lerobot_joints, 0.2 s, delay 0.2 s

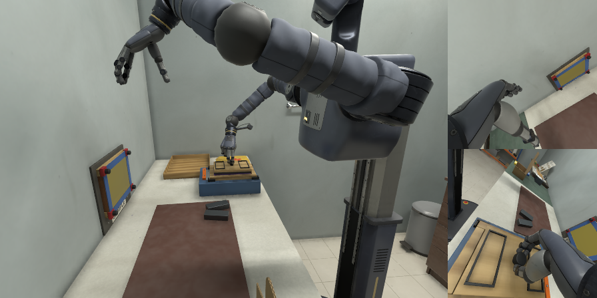R joints 17 98 -59 94 146 -50 -110, 321 -484 149, 1 0 -100, 29 96 0, 22, tips 15 25 124, 24 62 125, 6 63 125, -10 42 56, -22 42 51. L joints 109 9 -72 70 68 -97 57, 611 -10 569, 0 0 -100, -100 0 0, 96, tips 15 12 123, 21 -106 124, 4 -106 125, -13 -107 122, -28 -104 102. Torso joints 817. Camera 448 675 556, -7 -96 -28, -100 8 -3
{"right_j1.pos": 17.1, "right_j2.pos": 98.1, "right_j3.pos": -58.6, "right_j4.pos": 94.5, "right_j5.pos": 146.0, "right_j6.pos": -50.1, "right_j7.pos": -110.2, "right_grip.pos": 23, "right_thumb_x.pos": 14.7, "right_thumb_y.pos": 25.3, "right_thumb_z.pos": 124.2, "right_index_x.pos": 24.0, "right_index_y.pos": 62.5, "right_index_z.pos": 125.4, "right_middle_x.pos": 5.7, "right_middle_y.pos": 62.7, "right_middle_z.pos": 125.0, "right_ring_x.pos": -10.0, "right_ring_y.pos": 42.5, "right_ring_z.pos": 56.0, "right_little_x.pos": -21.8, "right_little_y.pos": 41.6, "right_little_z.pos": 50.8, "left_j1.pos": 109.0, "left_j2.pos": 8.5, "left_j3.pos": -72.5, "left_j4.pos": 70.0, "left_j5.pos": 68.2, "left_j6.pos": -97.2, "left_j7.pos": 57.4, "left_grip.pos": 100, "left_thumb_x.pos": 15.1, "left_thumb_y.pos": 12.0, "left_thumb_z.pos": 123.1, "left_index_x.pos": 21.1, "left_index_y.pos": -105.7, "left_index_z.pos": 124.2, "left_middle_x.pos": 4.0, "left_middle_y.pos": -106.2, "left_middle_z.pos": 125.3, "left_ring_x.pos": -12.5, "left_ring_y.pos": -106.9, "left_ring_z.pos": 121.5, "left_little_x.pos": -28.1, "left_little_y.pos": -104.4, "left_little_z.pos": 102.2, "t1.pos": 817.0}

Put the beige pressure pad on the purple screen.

{"right_j1.pos": 16.8, "right_j2.pos": 97.0, "right_j3.pos": -58.9, "right_j4.pos": 93.6, "right_j5.pos": 145.7, "right_j6.pos": -49.7, "right_j7.pos": -110.6, "right_grip.pos": 8, "right_thumb_x.pos": 16.4, "right_thumb_y.pos": 41.8, "right_thumb_z.pos": 119.7, "right_index_x.pos": 22.4, "right_index_y.pos": 54.0, "right_index_z.pos": 122.6, "right_middle_x.pos": 5.6, "right_middle_y.pos": 56.1, "right_middle_z.pos": 122.3, "right_ring_x.pos": -10.1, "right_ring_y.pos": 42.7, "right_ring_z.pos": 55.9, "right_little_x.pos": -21.4, "right_little_y.pos": 41.6, "right_little_z.pos": 50.7, "left_j1.pos": 109.0, "left_j2.pos": 8.6, "left_j3.pos": -72.5, "left_j4.pos": 70.2, "left_j5.pos": 68.2, "left_j6.pos": -97.2, "left_j7.pos": 57.4, "left_grip.pos": 100, "left_thumb_x.pos": 15.1, "left_thumb_y.pos": 12.0, "left_thumb_z.pos": 123.1, "left_index_x.pos": 21.1, "left_index_y.pos": -105.7, "left_index_z.pos": 124.2, "left_middle_x.pos": 4.0, "left_middle_y.pos": -106.2, "left_middle_z.pos": 125.3, "left_ring_x.pos": -12.5, "left_ring_y.pos": -106.9, "left_ring_z.pos": 121.5, "left_little_x.pos": -28.1, "left_little_y.pos": -104.4, "left_little_z.pos": 102.2, "t1.pos": 817.1}
